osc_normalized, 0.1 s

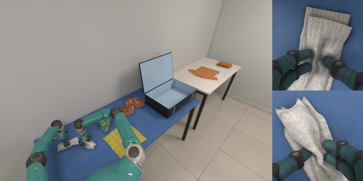R 563 -84 25, 0 -1 -100, -8 100 -1, 17, tips 0 -17 145, 12 16 146, -12 16 146. L 671 48 25, 1 -1 -100, 100 -3 1, 16, tips 0 17 145, 12 -17 146, -12 -17 146. Base. Camera -232 22 1011, 63 -53 -56, -65 -76 -1

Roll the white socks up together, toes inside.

[0.000, 0.000, 0.000, 0.000, 0.000, 0.000, 0.29, 0.000, 0.000, 0.000, 0.000, 0.000, 0.000, 0.000, 0.000, 0.000, 0.000, 0.000, 0.000, 0.000, 0.000, 0.000, 0.30, 0.000, 0.000, 0.000, 0.000, 0.000, 0.000, 0.000, 0.000, 0.000, 0.000, 0.000, 0.000]
